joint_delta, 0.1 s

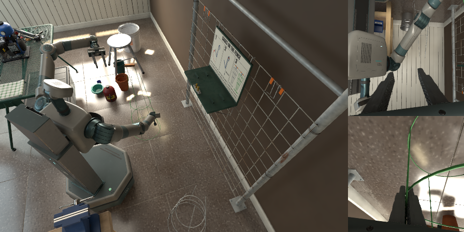R joints 38 3 -33 27 40 -22 -32, 788 -135 225, 59 24 -77, -50 86 -12, 5. L joints 115 39 -121 75 6 98 88, 549 160 962, -61 -75 -25, 79 -59 -16, 55. Torso joints 420. Base. Camera -313 -901 1959, 54 27 -80, 45 -89 1

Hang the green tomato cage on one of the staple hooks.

R455539508670386409626496 L500501500501500499500500 B500500500
